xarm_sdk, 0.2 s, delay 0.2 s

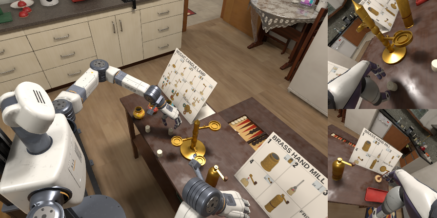R 600 -291 311, 0 0 -100, 100 0 0, 96, tips 15 -12 123, 21 106 124, 4 106 125, -13 107 122, -28 104 102. L 568 271 80, 0 0 -100, -88 47 1, 41, tips 15 -19 124, 24 -75 125, 6 -74 126, -10 -41 66, -22 -39 60. Base. Camera 360 -503 1044, 15 68 -72, 98 -21 0
right.set_servo_cartesian([599.8, -291.0, 311.0, -180.0, 0.0, 90.0])
right.set_gripper_position(850)
right.move_thumb(15.0, -12.0, 123.1)
right.move_index(21.1, 105.7, 124.2)
right.move_middle(3.9, 106.3, 125.3)
right.move_ring(-12.5, 106.7, 121.6)
right.move_little(-28.1, 104.4, 102.2)
left.set_servo_cartesian([568.0, 270.8, 79.7, 179.7, 0.0, -118.2])
left.set_gripper_position(359)
left.move_thumb(15.3, -19.0, 124.0)
left.move_index(23.7, -74.7, 125.4)
left.move_middle(6.4, -74.5, 125.6)
left.move_ring(-10.2, -40.6, 66.4)
left.move_little(-21.5, -38.8, 59.9)
base.move(0.0, 0.0, 0.0)

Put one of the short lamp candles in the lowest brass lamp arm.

right.set_servo_cartesian([599.8, -291.0, 311.1, -180.0, 0.0, 90.0])
left.set_servo_cartesian([569.1, 270.7, 71.7, 179.7, 0.0, -118.2])
left.set_gripper_position(363)
left.move_thumb(15.2, -19.1, 124.0)
left.move_index(23.7, -74.9, 125.4)
left.move_ring(-10.3, -40.7, 66.4)
left.move_little(-21.3, -38.7, 59.9)
base.move(0.0, -0.1, 0.0)
